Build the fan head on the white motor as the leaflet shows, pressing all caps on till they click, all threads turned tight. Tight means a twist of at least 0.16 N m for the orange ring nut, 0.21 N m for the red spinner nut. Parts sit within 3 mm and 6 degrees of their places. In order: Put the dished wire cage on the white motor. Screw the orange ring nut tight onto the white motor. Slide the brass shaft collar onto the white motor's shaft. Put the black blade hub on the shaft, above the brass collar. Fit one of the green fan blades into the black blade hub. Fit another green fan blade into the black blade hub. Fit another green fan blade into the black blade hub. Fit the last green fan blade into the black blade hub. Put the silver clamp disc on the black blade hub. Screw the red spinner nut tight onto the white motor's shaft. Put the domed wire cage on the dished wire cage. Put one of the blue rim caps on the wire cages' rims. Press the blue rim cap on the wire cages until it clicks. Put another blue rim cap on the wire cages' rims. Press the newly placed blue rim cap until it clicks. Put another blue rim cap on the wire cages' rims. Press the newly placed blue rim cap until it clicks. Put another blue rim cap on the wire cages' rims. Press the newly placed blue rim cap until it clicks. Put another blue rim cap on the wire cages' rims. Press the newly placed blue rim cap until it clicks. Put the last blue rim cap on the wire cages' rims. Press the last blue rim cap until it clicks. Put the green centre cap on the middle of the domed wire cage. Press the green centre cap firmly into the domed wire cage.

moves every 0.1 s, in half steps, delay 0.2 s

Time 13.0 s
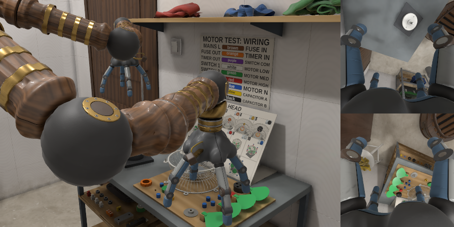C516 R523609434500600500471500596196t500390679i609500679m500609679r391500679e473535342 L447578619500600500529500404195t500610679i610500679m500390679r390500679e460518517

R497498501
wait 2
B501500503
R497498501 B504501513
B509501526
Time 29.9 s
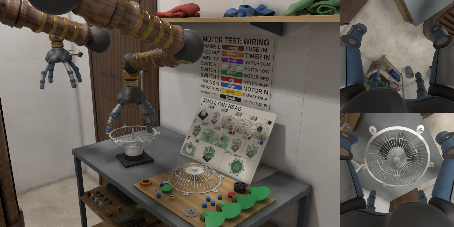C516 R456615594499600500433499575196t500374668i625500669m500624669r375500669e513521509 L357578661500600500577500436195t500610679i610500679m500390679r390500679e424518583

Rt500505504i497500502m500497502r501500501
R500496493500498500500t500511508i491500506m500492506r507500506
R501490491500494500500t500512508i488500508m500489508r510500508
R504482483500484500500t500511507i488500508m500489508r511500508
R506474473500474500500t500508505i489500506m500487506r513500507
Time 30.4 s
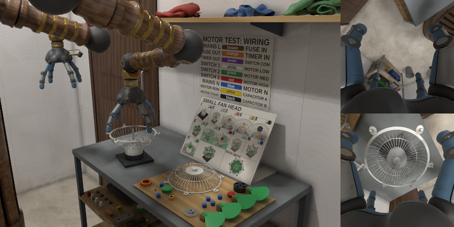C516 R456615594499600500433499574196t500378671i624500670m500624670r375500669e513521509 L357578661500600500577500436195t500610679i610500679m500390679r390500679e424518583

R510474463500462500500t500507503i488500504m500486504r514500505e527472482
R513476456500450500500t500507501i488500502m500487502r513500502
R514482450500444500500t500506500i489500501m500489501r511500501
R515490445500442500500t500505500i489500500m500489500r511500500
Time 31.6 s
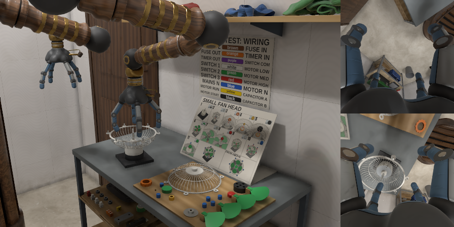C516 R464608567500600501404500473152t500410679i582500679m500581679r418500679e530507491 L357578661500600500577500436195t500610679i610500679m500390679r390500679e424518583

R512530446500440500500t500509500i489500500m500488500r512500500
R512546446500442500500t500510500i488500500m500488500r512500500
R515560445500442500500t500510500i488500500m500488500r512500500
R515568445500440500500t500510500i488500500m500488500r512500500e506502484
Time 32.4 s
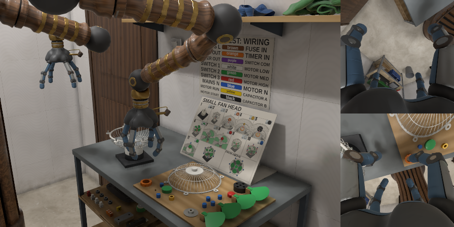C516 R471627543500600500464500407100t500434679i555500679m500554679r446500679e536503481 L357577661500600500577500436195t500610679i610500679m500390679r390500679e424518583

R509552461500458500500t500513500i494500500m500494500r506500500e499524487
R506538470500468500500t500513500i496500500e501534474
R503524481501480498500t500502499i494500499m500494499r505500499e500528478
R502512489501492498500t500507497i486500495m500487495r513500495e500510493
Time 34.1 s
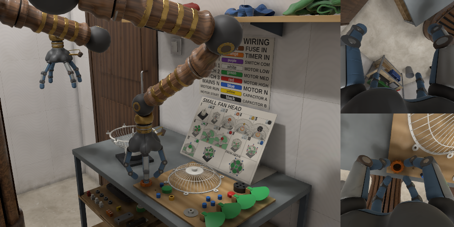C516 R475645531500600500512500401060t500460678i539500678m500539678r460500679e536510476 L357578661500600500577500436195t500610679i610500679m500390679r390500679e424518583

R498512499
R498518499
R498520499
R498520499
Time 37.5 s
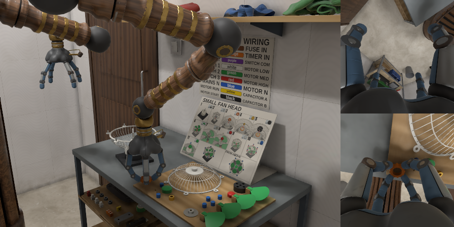C516 R474646531500600500511500401041t500469678i530500678m500530678r471500678e535511477 L357578661500600500577500436195t500610679i610500679m500390679r390500679e424518583

R480410566500490500500
R475412584498486499500
R471416598498484499500
R468426606499484502500
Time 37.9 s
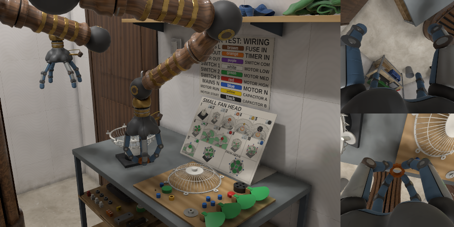C516 R472629541500600501517501401041t500469678i530500678m500530678r471500678e535499483 L357577661500600500577500436195t500610679i610500679m500390679r390500679e424518583

R467440608499484502500
R470460607500484500500
R469476604503484499500
R472490597503484499500e450508568
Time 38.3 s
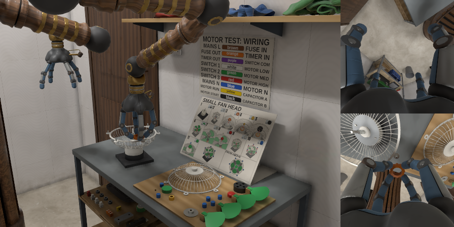C516 R465613564500600499529499404041t500469678i530500678m500530678r471500678e528490500 L357578661500600500577500436195t500610679i610500679m500390679r390500679e424518583

R474500589500486500500e449512562
R478504572502488501500e455520549
R486506550503492499500
R493506529503496499500t500511495i484499493r515502493
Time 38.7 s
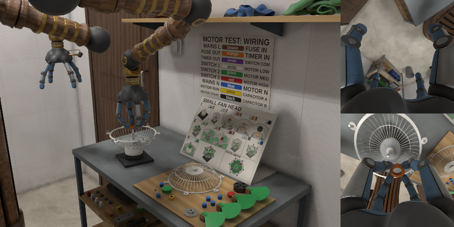C516 R458610586500600499540499408041t500469678i530500678m500530678r471500678e517491515 L357578661500600500577500436195t500610679i610500679m500390679r390500679e424519583

R497504512503498499500
hold
R499498497
hold
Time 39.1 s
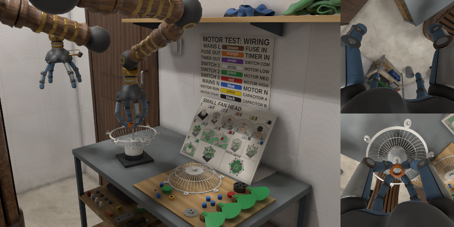C516 R456612594500600499544499410041t500469678i530500678m500530678r471500678e512494520 L357578661500600500577500436195t500610679i610500679m500390679r390500679e424518583

hold
hold
hold
R502498497
R503498495
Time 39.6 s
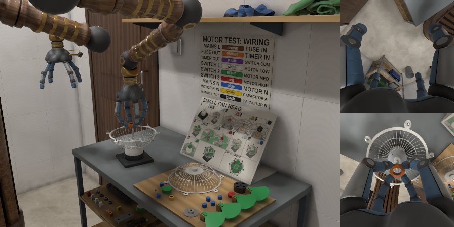C516 R456612594500600500544500410041t500469678i530500678m500530678r471500678e512494520 L357578661500600500577500436195t500610679i610500679m500390679r390500679e424518583

hold
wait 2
R499500497
R499504497
R499512497
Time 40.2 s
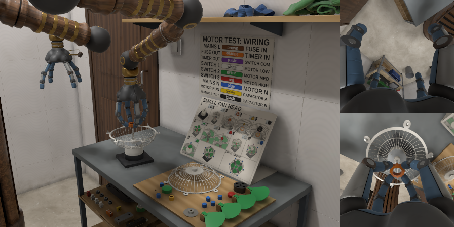C516 R456612594500600500544500410041t500469678i530500678m500530678r471500678e512494519 L357578661500600500577500436195t500610679i610500679m500390679r390500679e424518583

R499520497
R498532499
R499542497e484532509
R499544497e484532509
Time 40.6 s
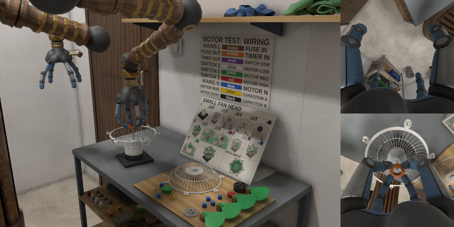C516 R456615594500600500544500410041t500469678i530500678m500530678r471500678e511496519 L357578661500600500577500436195t500610679i610500679m500390679r390500679e424518583

R501540496e491526503
R501530496
R501516498
hold
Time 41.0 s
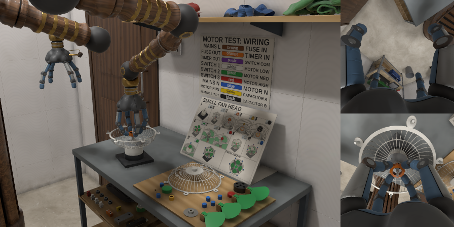C516 R456624594500600500544500410041t500469678i530500678m500530678r471500678e509502521 L357578661500600500577500436195t500610679i610500679m500390679r390500679e424519583

hold
hold
R501500496
hold
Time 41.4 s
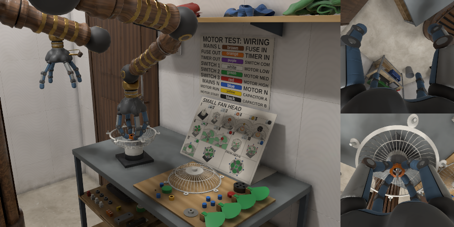C516 R456627594500600500544500410041t500469678i530500678m500530678r471500678e508503521 L357578661500600500577500436195t500610679i610500679m500390679r390500679e424519583

R499500497
R499502497
R499504497
R499504497
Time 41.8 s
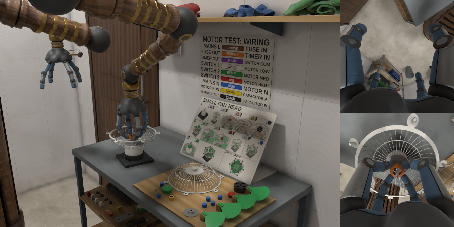C516 R456627594500600500544500410041t500469678i530500678m500530678r471500678e508503521 L357578661500600500577500436195t500610679i610500679m500390679r390500679e424519583

R499504497
R501508496t500512495i484499493m499483492r514501494
R501508496
R499508497
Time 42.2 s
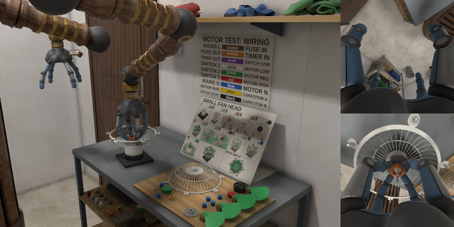C516 R456628594500600500544500410041t500469678i530500678m500530678r471500678e508504521 L357578661500600500577500436195t500610679i610500679m500390679r390500679e424519583

R499504497
R499502497
hold
hold
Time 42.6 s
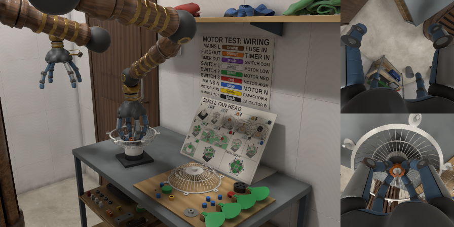C516 R456630594500600500544500410041t500470678i529500678m500530678r470500678e508506521 L357578661500600500577500436195t500610679i610500679m500390679r390500679e424519583

R499500497500510500500
R499500497500522500500t500511494i486498493m499484492r513502494
R499500497500540500500t500510495i486498494m499485493e497506501
R499500497500558500500i487498494
R498500496500576500500i487499494r512501495e504560472
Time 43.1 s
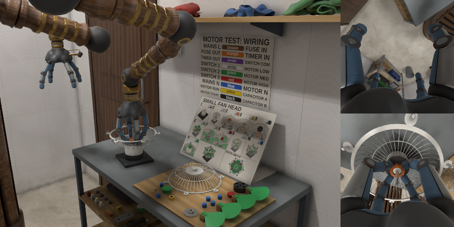C516 R456630594500600500537500407041t500470678i530500678m500530678r470500678e508506521 L357578661500600500577500436195t500610679i610500679m500390679r390500679e424519583

R499500497500588500500e506584458
R501500496502594501500
R501500496500596500500
R499500497500596500500
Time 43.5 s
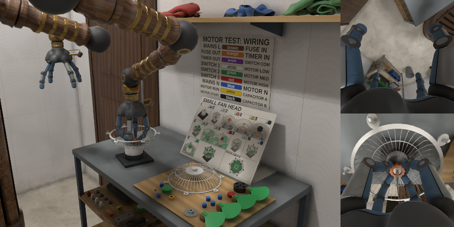C516 R456630594500600500483500401042t500470678i530499678m500531678r471501678e509516516 L357578661500600500577500436195t500610679i610500679m500390679r390500679e424518583

R499500497500596500500e494526491
R499500497500598500500
R499500497500600500500
R499500497500598500500e494528491
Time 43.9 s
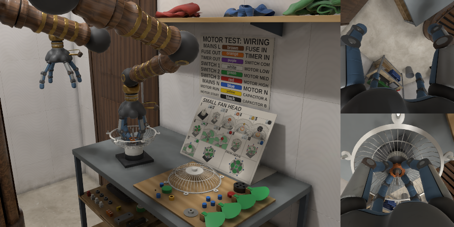C516 R456631594500600500421500438042t500469678i530499678m500530678r471500678e509522512 L357578661500600500577500436195t500610679i610500679m500390679r390500679e424518583

R499500497500598500500
R499500497500598500500
R499500497500600500500e489532488
R499500497500600500500
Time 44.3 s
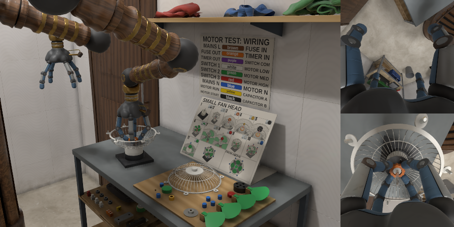C516 R456631594500600500400500509042t500469678i530499678m500530678r471500678e508529509 L357578661500600500577500436195t500610679i610500679m500390679r390500679e424519583

R499500497500598500500
R499500497500598500500e486532488
R499500497500598500500
R499500497500598500500
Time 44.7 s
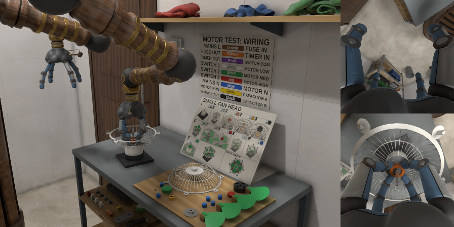C516 R456631594500600500434500575042t500469678i530499678m500530678r470500678e506536505 L357578661500600500577500436195t500610679i610500679m500390679r390500679e424519583

R499500497500600500500i487500494m498485493r511500495e480534487
R499500497500602500500
R499500497501602498500
R499498497501604498500e474536488
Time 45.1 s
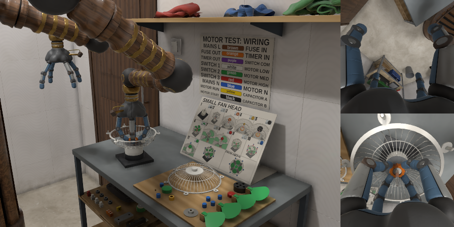C516 R456631594500600500503500600042t500470678i530499678m500530678r470500678e503544502 L357578661500600500577500436195t500610679i610500679m500390679r390500679e424518583

R499500497500604500500
R499500497500604500500e472534488
R501498496501604498500
R499500497501602498500e469534489
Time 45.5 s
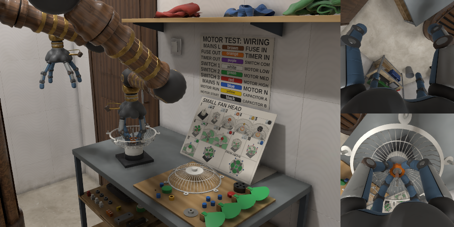C516 R456631594500600500573500568041t500470678i529500678m499530678r470500678e497552499 L357578661500600500577500436195t500610679i610500679m500390679r390500679e424518583

R499500497500602500500
R499498497500602500500e467530492
R499498497501598498500
R499500497501572498500
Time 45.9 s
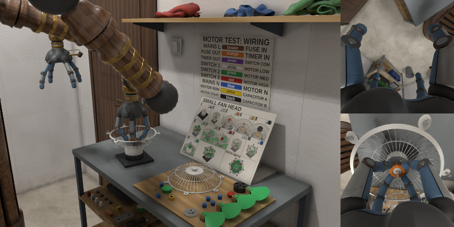C516 R456631594500600499600500496041t500470678i529500678m499530678r470500678e490560496 L357578661500600500577500436195t500610679i610500679m500390679r390500679e424518583

R499500494501540498500i488499495m500485493r512501495
R499498497501518498500e499500502
R499498497
hold
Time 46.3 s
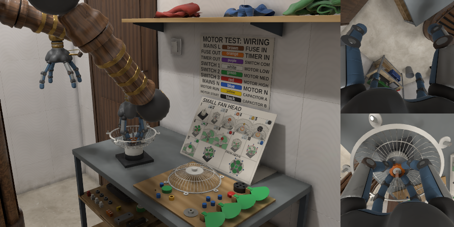C516 R456631594500600500583500445041t500469678i530500678m499530678r470500678e484565494 L357578661500600500577500436195t500610679i610500679m500390679r390500679e424518583

hold
R499498497500496500500t500509496i489499495m499488494r510501496
R499500497500494500500t500504498i496500498m500495498r504500498
R499500497500486500500t500499500i501500500m501500500r499500500
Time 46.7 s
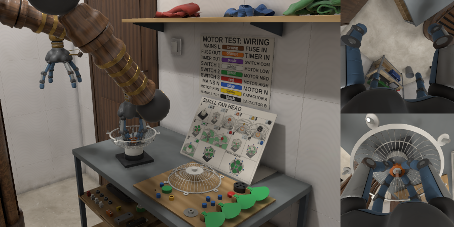C516 R456631594500600500582500443041t500470678i530500678m500530678r470500678e485565494 L357578661500600500577500436195t500610679i610500679m500390679r390500679e424519583

R501498496500476500500m500501500
R501498496502460501500t500498500i502499500m500501500r498500500
R499500497502442501500t500498500i502499500m500502500r498500500e522478510
R499498497500420500500t500497500i502499500m500503500r497501500
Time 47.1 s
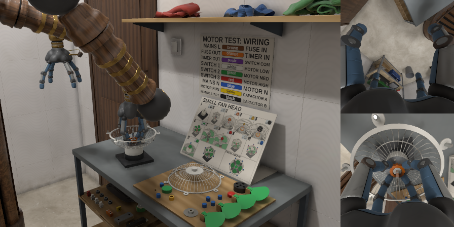C516 R456631594500600500588499452044t500468678i532500678m500532678r469499679e486565494 L357578661500600500577500436195t500610679i610500679m500390679r390500679e424519583

R501496498500404500500t500499500m500502500e534462518
R501498498500398500500t500499500i502500500m500502500r497500500
R501498498499398502500e533460519
R501498496499396502500t500499500i502500500m500501500r498500500
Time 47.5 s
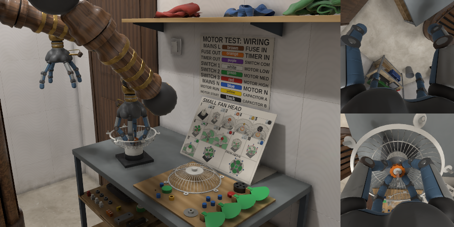C516 R456631594501600500600499507049t500466678i534500679m500534678r466500679e492559496 L357578661500600500577500436195t500610679i610500679m500390679r390500679e424518583

R502496497500396500500e528458519
R499496497500398500500m500501500
R499496497499398502500t500499500e523458520
R499498497499398502500t500499501
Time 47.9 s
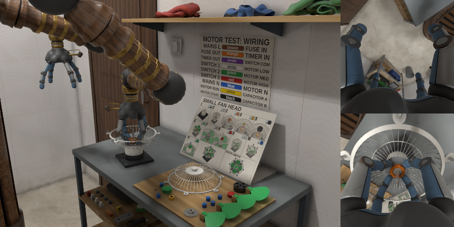C516 R456631594501600500565499576051t500465678i536500679m500535678r464500679e499551499 L357578661500600500577500436195t500610679i610500679m500390679r390500679e424518583

R501498498500400500500e518462519
R499498497500400500500
R501496498499402502500e514462519
R499496497499402502500
